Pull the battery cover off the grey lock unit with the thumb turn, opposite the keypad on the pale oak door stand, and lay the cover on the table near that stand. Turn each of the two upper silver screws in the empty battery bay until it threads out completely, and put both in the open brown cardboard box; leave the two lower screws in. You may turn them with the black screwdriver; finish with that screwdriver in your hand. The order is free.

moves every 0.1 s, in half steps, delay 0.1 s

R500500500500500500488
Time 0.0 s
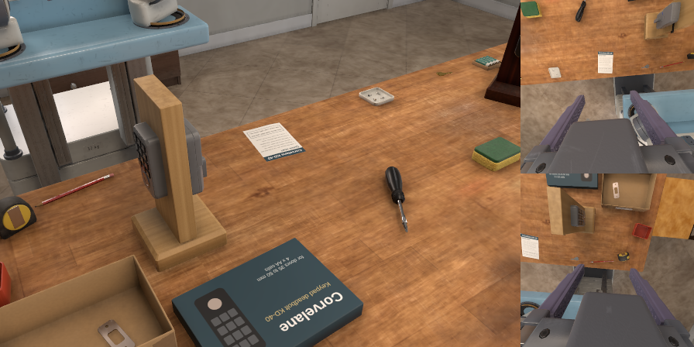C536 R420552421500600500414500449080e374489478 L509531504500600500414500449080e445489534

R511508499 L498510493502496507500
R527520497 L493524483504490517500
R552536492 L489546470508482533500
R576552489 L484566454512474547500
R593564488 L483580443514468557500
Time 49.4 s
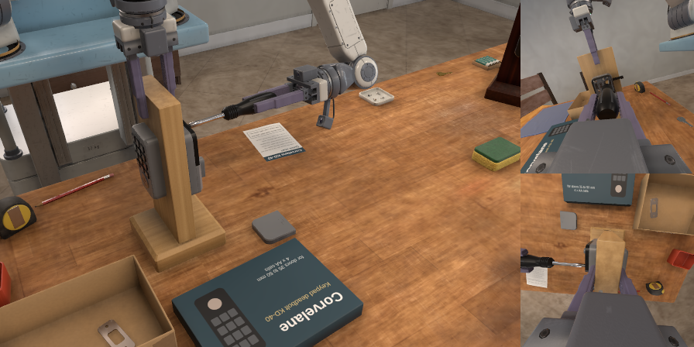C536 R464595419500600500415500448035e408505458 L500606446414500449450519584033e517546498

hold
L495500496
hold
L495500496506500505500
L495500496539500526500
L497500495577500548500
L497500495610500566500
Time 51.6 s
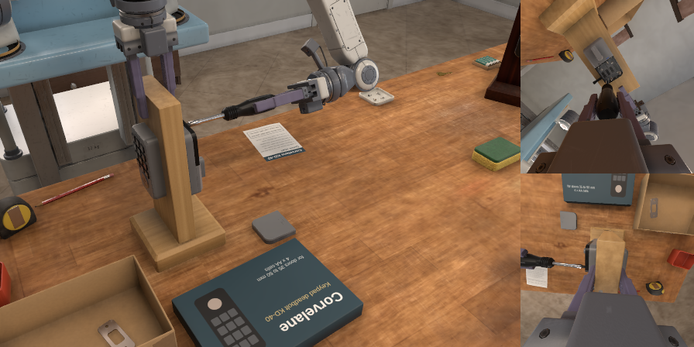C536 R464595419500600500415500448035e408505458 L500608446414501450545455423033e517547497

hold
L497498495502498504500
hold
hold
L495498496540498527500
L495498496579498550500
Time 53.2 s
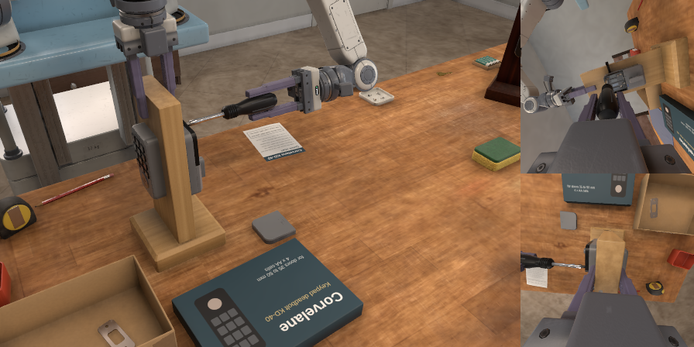C536 R464595419500600500415500448035e408505458 L499607447414499450500600498033e517547497

L495498493636498578500
L495500493630498576500
L495500493598498555500
L495502493559500533500
hold
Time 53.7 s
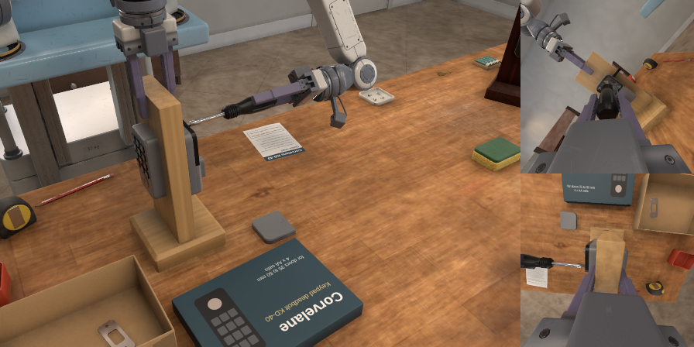C536 R464595419500600500415500448035e408505458 L500606446414499449462568563033e517547498

hold
hold
hold
L498504499
L503504503497500495500
L503506503461498474500
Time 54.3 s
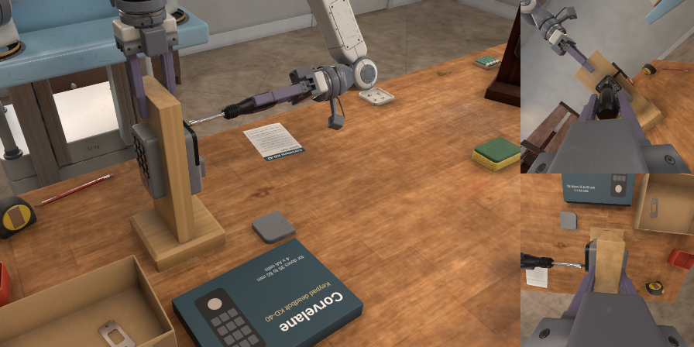C536 R464595419500600500415500448035e408505458 L500606446414499449460565565033e517547498

L504506501420498449500
L504504501386500430500
L503502500368500420500
L501502498361500416500
L501502498356500415500
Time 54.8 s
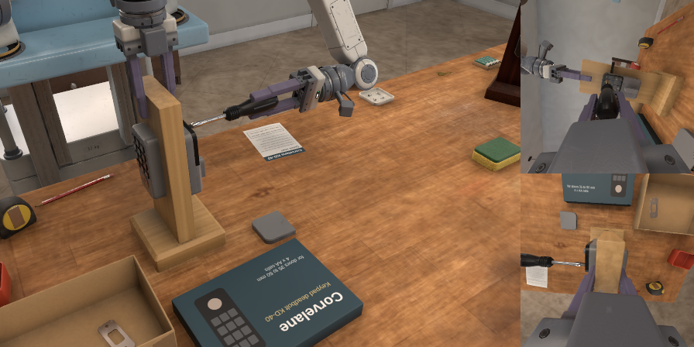C536 R464595419500600500415500448035e408505458 L500607446414500449497600506033e517547498

L501502498356500415500
L503502497356502415500
L503502497358500414500
L503502497358500414500
L503500497358500414500
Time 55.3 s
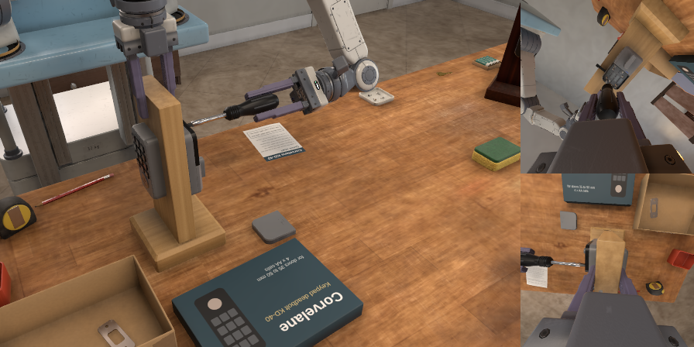C536 R464595419500600500415500448035e408505458 L500608446414500449544550426033e518548498

L503498497358500414500
L503498497356500415500
L503498497356500415500
L501496498356502415500
L501496498358500414500
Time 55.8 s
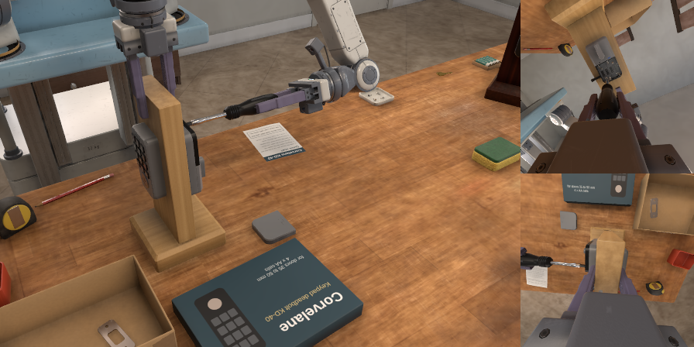C536 R464595419500600500415500448035e408505458 L501607445414500449543445429033e518548497

L500496500358500414500
L500496500358500414500
L500498500356500412500
L499498502356500412500
L499498502356500415500
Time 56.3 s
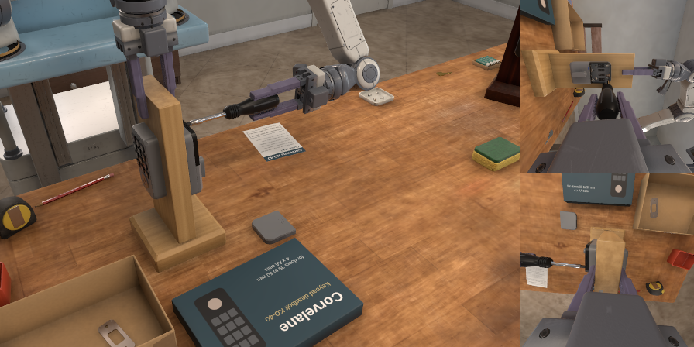C536 R464595419500600500415500448035e408505458 L501607446414500449493401511033e517547497

L500498503356500415500
L500498503356500415500
L499500504358500414500
L497500503358500414500
L497500503365500418500
